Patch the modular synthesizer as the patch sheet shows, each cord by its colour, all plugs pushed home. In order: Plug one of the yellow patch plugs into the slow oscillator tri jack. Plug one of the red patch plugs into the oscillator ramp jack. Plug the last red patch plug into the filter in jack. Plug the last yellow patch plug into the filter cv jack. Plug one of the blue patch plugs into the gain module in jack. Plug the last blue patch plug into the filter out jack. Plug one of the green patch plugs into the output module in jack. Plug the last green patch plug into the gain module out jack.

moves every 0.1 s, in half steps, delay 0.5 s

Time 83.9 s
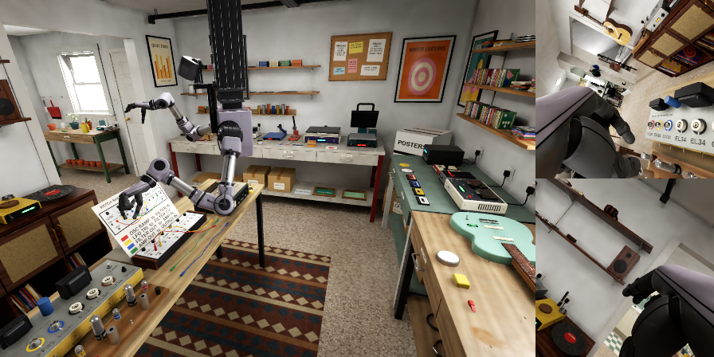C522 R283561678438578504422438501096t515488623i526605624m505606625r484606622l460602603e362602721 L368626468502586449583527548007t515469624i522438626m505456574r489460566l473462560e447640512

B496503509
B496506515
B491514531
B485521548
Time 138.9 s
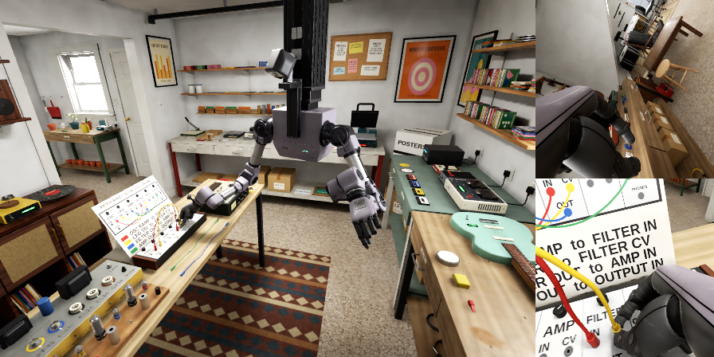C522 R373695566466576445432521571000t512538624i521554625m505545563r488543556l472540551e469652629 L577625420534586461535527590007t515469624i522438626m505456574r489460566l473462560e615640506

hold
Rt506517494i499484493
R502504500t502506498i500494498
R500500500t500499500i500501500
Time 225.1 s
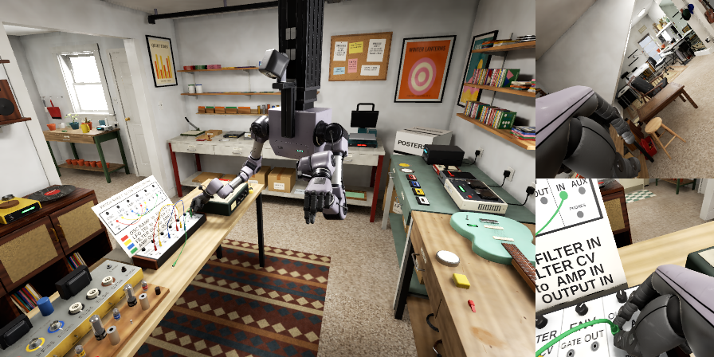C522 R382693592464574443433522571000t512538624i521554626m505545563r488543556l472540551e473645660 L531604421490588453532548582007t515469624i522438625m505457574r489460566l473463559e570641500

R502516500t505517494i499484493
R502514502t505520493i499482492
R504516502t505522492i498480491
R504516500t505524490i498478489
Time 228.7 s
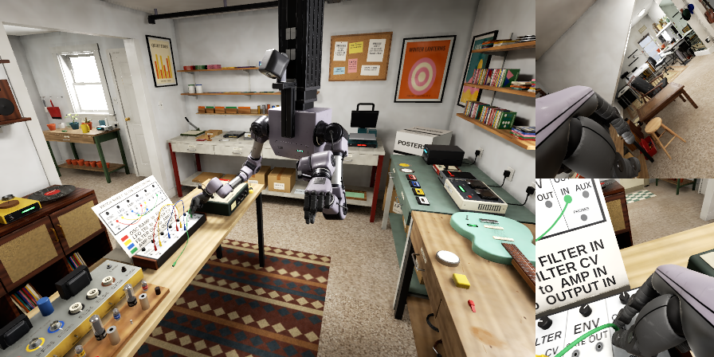C522 R381691591464574443433522571000t514537625i521552626m505544571r489540563l473538556e472645660 L531604421490588453532548582007t515469624i522438625m505457574r489460566l473463559e570641500

R508526504m500500497r500501498l500501498
hold
hold
Rm500501499r500501499l500501499
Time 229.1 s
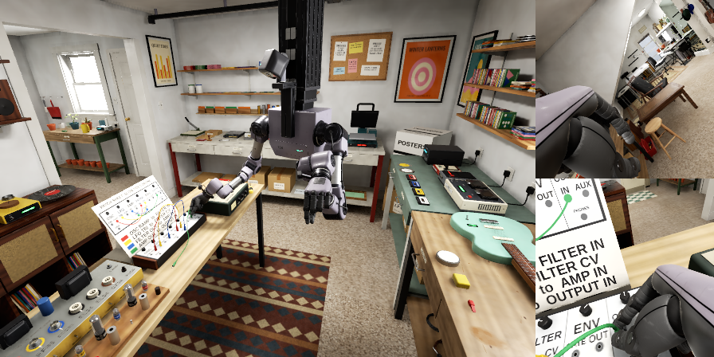C522 R381692591463573442432522570000t514536625i521551626m505544567r489540559l473538554e473646659 L531604421490588453532548582007t515469624i522438625m505457574r489460566l473463559e570641500

hold
R506522502t502517495i499487495r500501499
R504512502t501512497i499493497m500500503r500500502l500499502
R500502500t501502498i501504499m500500506r500498506l501498505
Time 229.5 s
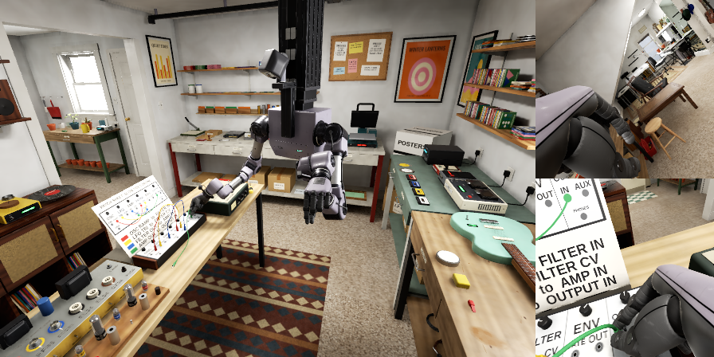C522 R381692591463573442432522570000t515535625i521550626m505544564r488541557l473539552e473646660 L531604421490588453532548582007t515469624i522438625m505457574r489460566l473463559e571641500

R500502498t501496499i501511500m500499510r500498508l501498506
Rt501495499i501512499m500499508r500498507l500499505
R500502500i501511499l500500504
Ri501505500m500500502r500500502
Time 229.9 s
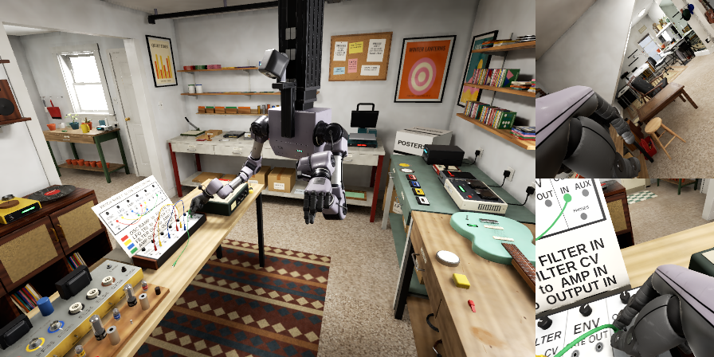C522 R381692591463573442432522570000t515535625i521550626m505545563r488542556l472540551e473646660 L531604421490588453532548582007t515469624i522438625m505457574r489460566l473463559e570641500

Ri500500501
hold
hold
hold
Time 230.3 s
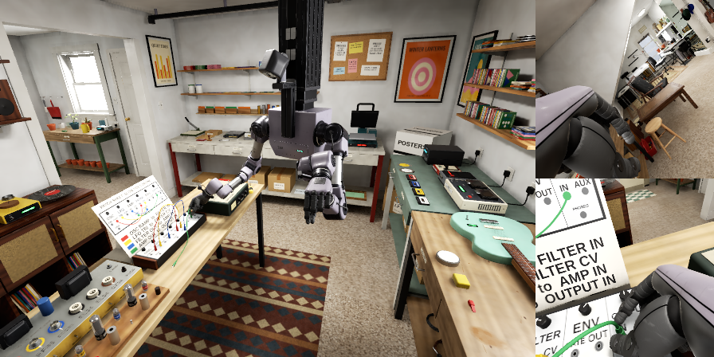C522 R381693591464574443433522571005t515532624i522561625m505543573r489540565l473537558e472646659 L532604421490588453532548582007t515469624i522438625m505457574r489460566l473463559e570641500

hold
hold
hold
R502498500t500501501i500497500
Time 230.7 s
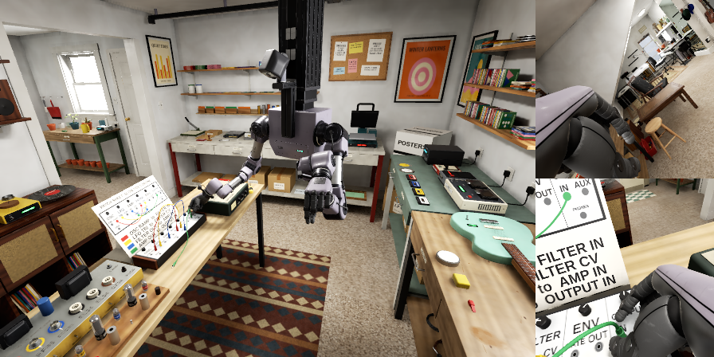C522 R381692591464574443433522571008t515530624i522563626m505543574r489540566l473538560e472646659 L532604421490588453532548582007t515469624i522438625m505457574r489460566l473463559e570641500

R504494500t500504501i500494500
hold
R500498498t500506500i500494500
Rt500506500i500494500
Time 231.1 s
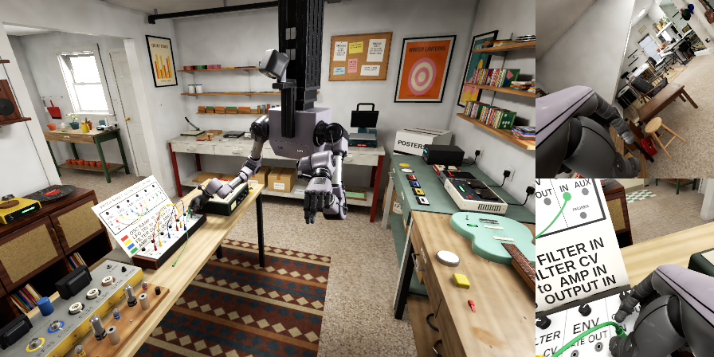C522 R381692591464574443433522571007t515530624i522562626m505543574r489540566l473538560e472646659 L532604421490588453532548582007t515469624i522438625m505457574r489460566l473463559e570641500

Rt500506499i500494499
Rt500503499i500497499
R500502500t500506498i499493497m500500499l500500499
Rt501512496i499487495m500500497r500500497l500500497
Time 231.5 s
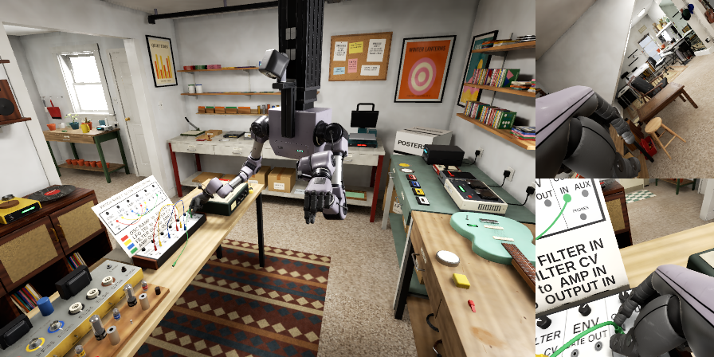C522 R382692591464574443433522571001t515534625i521557626m505543574r489540566l473538560e472646660 L532604421490588453532548582007t515469624i522438625m505457574r489460566l473463559e570641500

Rt502515495i499484494
Rm500500497r500500497
Rm500500497r500500497l500500498
Rm500500497l500500498
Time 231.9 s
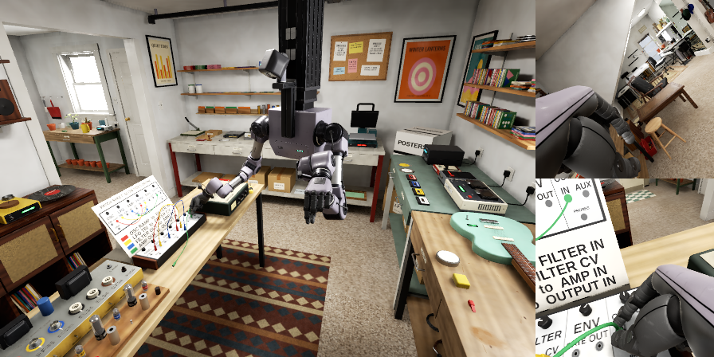C522 R382692591464574443433522571000t515537625i521554626m505543574r489540566l473538560e472646659 L531604421490588453532548582007t515469624i522438625m505457574r489460566l473463559e570641500

Rm500500497r500500497l500500498
R502504502m500500497r500501497l500500498
R502506502
R502510502m500500497r500501498l500501498
R504512502
